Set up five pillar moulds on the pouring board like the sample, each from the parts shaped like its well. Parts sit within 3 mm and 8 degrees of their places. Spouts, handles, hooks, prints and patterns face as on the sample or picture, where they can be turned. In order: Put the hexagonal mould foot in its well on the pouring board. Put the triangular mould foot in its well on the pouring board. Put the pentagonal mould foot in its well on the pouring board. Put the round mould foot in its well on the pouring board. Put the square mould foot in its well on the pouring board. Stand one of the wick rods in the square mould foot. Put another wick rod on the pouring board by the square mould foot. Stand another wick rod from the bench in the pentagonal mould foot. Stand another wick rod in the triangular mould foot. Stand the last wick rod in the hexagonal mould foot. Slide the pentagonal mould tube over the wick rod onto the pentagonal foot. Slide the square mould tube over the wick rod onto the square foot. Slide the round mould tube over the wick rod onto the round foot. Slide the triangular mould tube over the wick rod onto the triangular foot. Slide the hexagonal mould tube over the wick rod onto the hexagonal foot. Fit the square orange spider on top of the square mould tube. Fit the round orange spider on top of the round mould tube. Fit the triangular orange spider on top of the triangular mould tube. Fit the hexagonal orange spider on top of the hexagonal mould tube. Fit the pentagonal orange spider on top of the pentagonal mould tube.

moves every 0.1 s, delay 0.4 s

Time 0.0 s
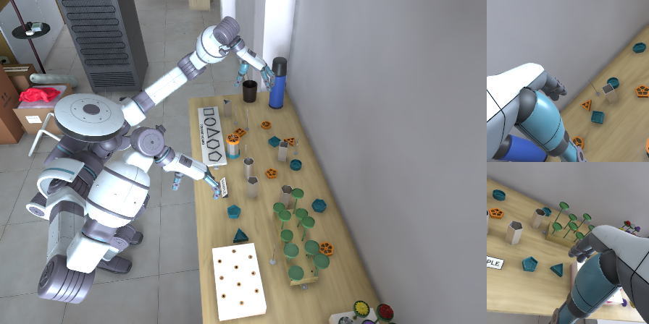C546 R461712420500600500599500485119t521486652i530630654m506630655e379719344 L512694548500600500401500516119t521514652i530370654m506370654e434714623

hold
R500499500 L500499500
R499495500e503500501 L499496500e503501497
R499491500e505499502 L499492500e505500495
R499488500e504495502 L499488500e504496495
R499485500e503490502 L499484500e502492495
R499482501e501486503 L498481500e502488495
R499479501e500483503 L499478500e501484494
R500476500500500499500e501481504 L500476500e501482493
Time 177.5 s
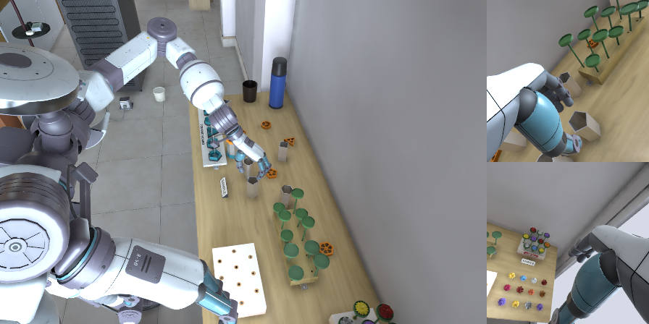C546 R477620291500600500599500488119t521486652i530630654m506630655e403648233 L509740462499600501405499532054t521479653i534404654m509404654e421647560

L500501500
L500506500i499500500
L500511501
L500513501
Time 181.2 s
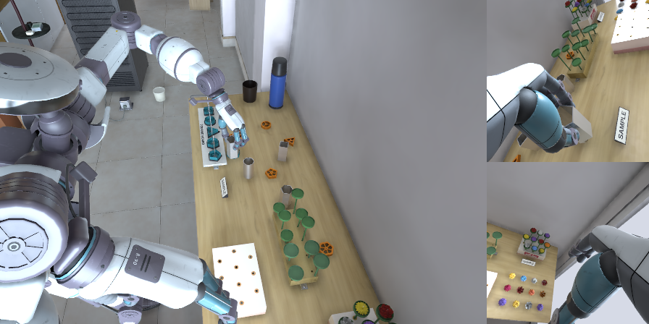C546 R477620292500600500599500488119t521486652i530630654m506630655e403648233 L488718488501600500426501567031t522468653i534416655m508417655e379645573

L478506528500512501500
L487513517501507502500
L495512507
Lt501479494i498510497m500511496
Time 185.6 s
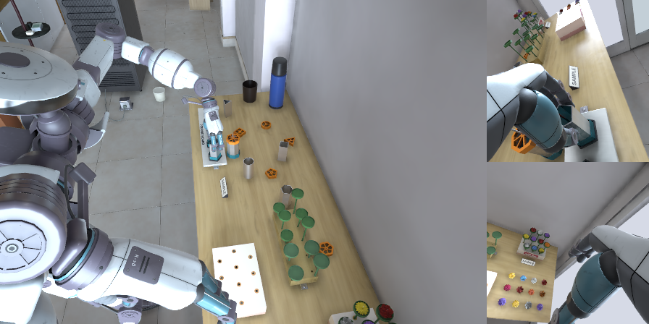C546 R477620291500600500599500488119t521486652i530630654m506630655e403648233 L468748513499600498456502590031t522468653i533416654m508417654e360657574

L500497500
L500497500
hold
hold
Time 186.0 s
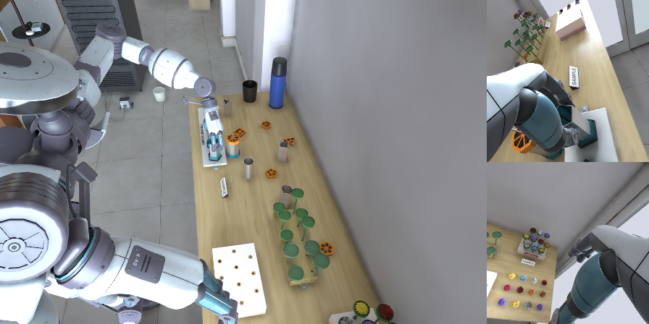C546 R477620292500600500599500488119t521486652i530630654m506630655e403648233 L468748513499600498456502590031t522468653i533416654m508417654e360657574

hold
hold
L500501500
L500502500t502479494i499510497m500510496
L500502500t500493498i500503499m500504499
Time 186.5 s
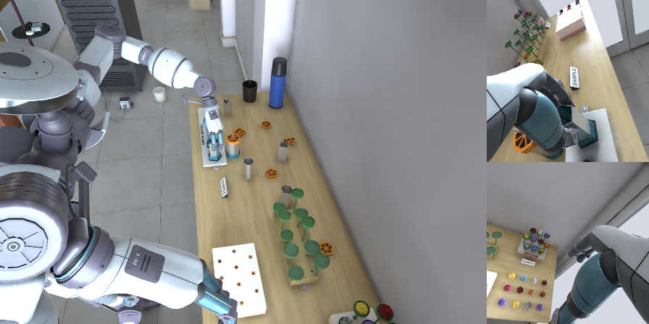C546 R477620292500600500599500488119t521486652i530630654m506630655e403648233 L468747513499600498456502590031t522468653i533416654m508417654e360657574

L500502500t500501500i500499500m500499500
hold
Li499499500m500499500
Lt500500499i499499500m500499500
L500499500t500501500i500498500m500498500
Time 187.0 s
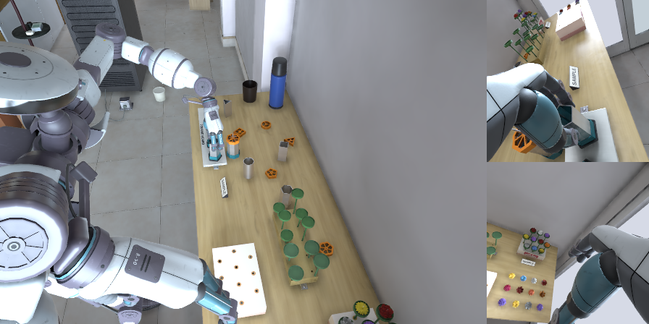C546 R477620292500600500599500488119t521486652i530630654m506630655e403648233 L468748513499600498456502590033t522469653i534416654m508417654e360657574

L500489500t500505500i500495500m500494500
L500477500t500509500i500491500m500490500
L500463500i500492500m501491500
L502455500500499500500i500496500
L517460500500494500500
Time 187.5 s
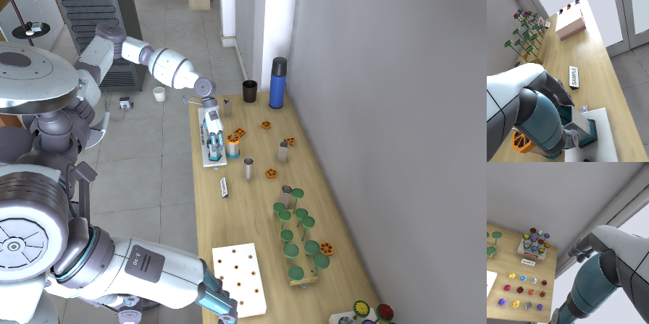C546 R477620292500600500599500488119t521486652i530630654m506630655e403648233 L468748513499600498456502590037t522471653i533413655m508415654e360657574

L534471500500489501500
L548486500500485501500
L554498500500483500500
L556505500500483499500e541488498
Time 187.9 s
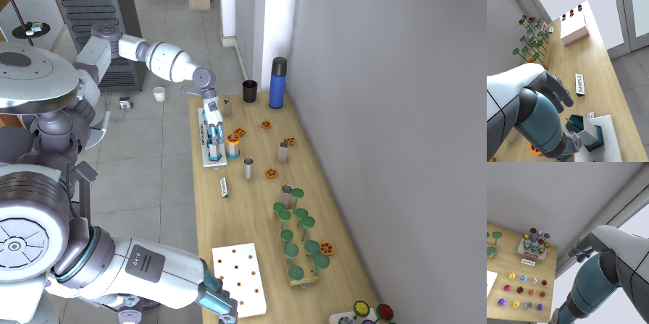C546 R477620292500600500599500488119t521486652i530630654m506630655e403648233 L468734513499600498455502589054t522479653i534404655m509405655e356657574

L556506501501482499500
L555506501501482499500
L555507500501482499500
L556508500501482499500e546489489
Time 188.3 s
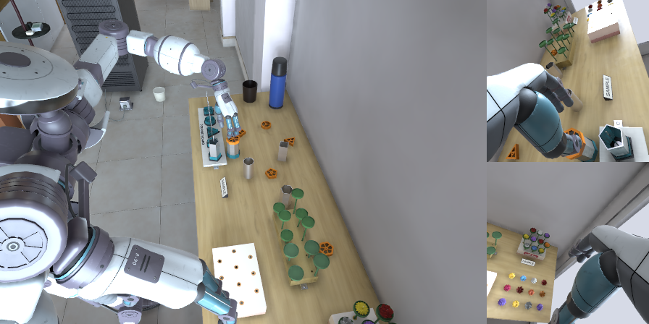C546 R477620292500600500599500488119t521486652i530630654m506630655e403648233 L486726513498600498439501579055t522480653i533404655m509404654e369654574

L556508501502482499500e546488487
L556509501502482498500e545489485
L554513500501483499500e545493483
L551515500501484499500e544494481
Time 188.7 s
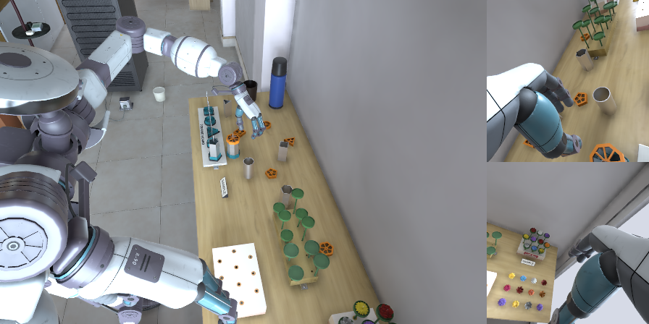C546 R477620292500600500599500488119t521486652i530630654m506630655e403648233 L509728513499600498420500560055t522480653i533405655m509404654e388649572

L544522501502485499500e541500481
L531523501502490498500e531504485
L517522501501495499500e517504491
L506514502501498499500e508504496
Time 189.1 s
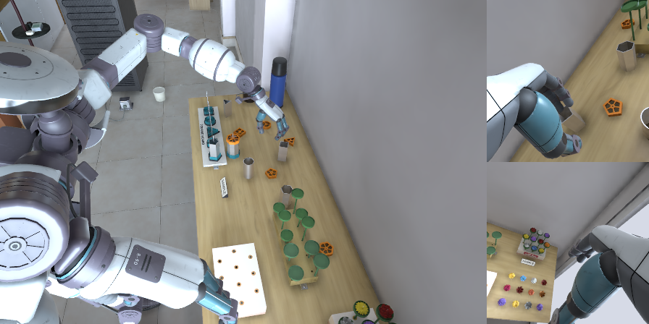C546 R477620292500600500599500488119t521486652i530630654m506630655e403648233 L533732514499600498408500538055t522480653i533405655m509404654e408645565

hold
hold
hold
L500507500
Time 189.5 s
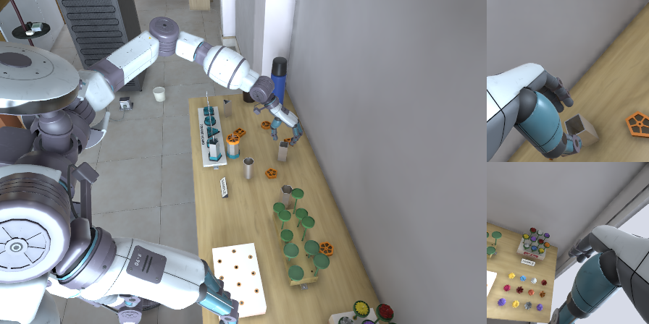C546 R478620292500600500599500488119t521486652i530630654m506630655e403648233 L547741514499600500403499524055t522480653i533405655m509404654e421645559

L500513500
L500515500
L500512501
L500512500
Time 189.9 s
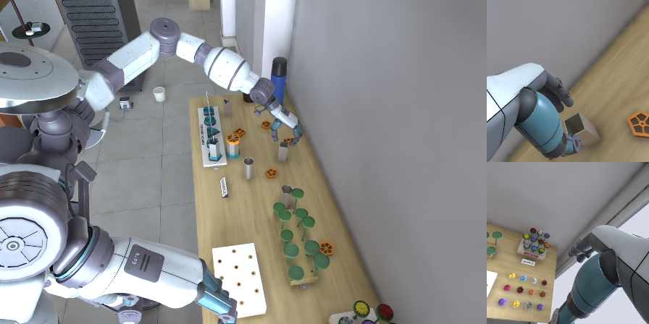C546 R477620292500600500599500488119t521486652i530630654m506630655e403648233 L547742514500600500403500523055t522480653i533405655m509404654e422646559

L500512500
L500512500
L500509500e501501499
Le501499499
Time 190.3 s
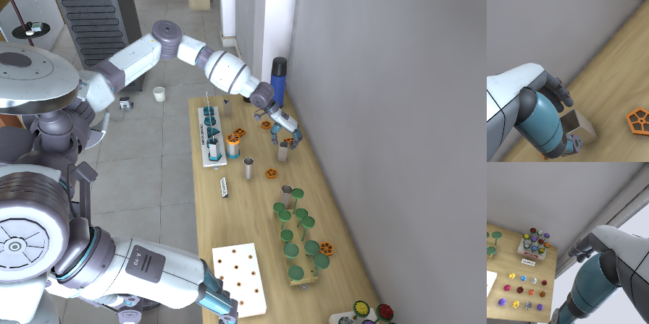C546 R477620292500600500599500488119t521486652i530630654m506630655e403648233 L547747514500600500403500523055t522480653i533405655m509404654e423648558

L500501500
hold
hold
L500501499t500497500i500502500m500502500
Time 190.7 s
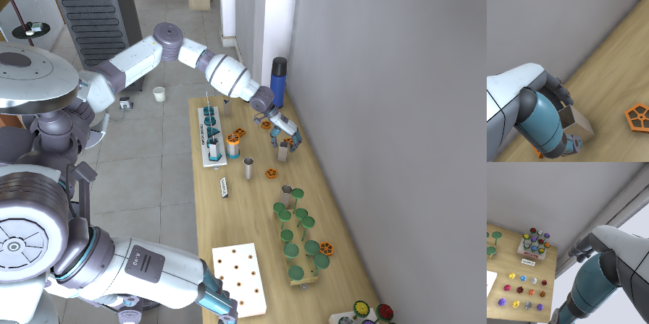C546 R477620292500600500599500488119t521486652i530630654m506630655e403648233 L547752514500600500403500523055t522480653i533405655m509404654e424650558

L500502500t500494500i500505500m500505500
Lm500505500
Lt500496500i500505500m500505500
Lt500497500i500505500m500505500
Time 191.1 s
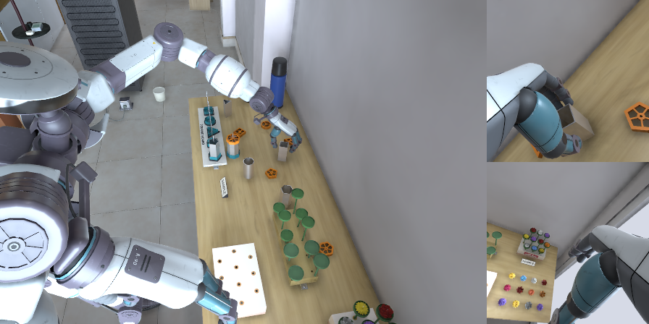C546 R477620292500600500599500488119t521486652i530630654m506630655e403648233 L547752514500600500403500523055t522480653i533405655m509404655e424650558

Lt500497500i500505500m500505500
Lt500497500i500505500m500505500
L500499500t500497500i500505500m500505500
L499491501500499500500t499497500i500505500m500505500
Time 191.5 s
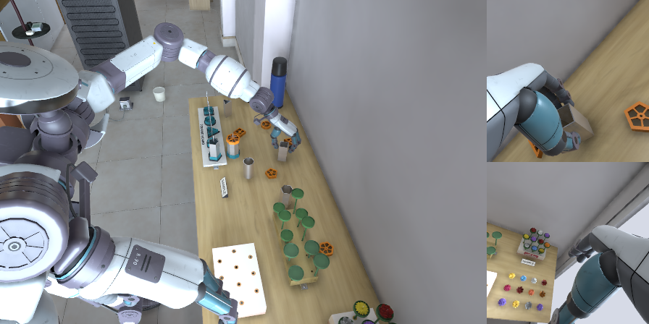C546 R477620292500600500599500488119t521486652i530630654m506630655e403648233 L547753514500600500403500523043t522474653i533410655m509410654e424650558

L496482503t500496499i500502499m500502499
L487475512500498500500t501485497i499506498m499506497
L475473523500497500500t502475494i499510497m499510496e466489517
L466475530499497500500t502472493i498512497m499512496e457490520
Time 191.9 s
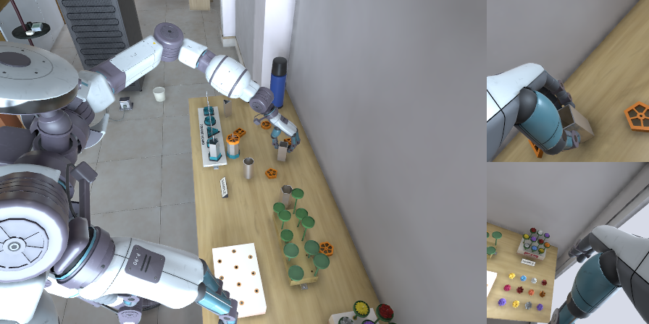C546 R477620292500600500599500488119t521486652i530630654m506630655e403648233 L547752514500600500403500523036t522472653i534416655m509416655e424650558

L462478534499496500500t502472492i499514496m500513495e453496520
L461482536500495500500m500514495e449500519
L460484536500495501500e448503517
L460484535500496501500e449504514
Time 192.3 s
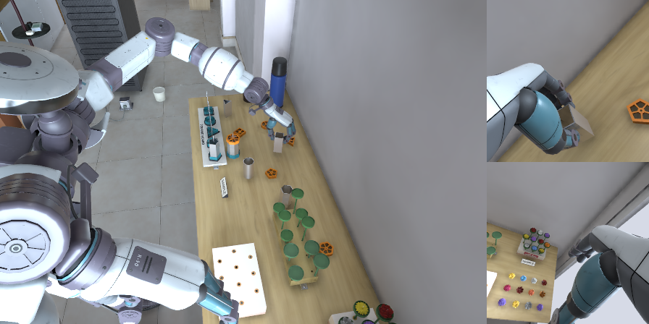C546 R478620291500600500599500488119t521486652i530630654m506630655e403648233 L540742520500600500402500520033t522470653i534417654m509417654e416647562

L460485535500496501500e447507512
L461482536500495500500e448508509
L460484537500495501500
L460484536500495501500
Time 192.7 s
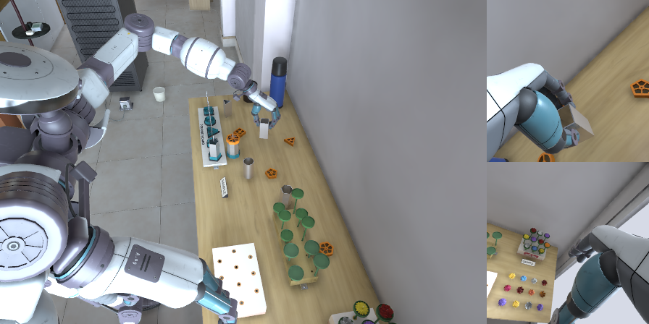C546 R477620292500600500599500488119t521486652i530630654m506630655e403648233 L523734535501600500401501513032t522469653i534417654m510416654e394646570

L461484536500495501500
L461484536500496501500
L461484536500496501500
L460484536500495501500
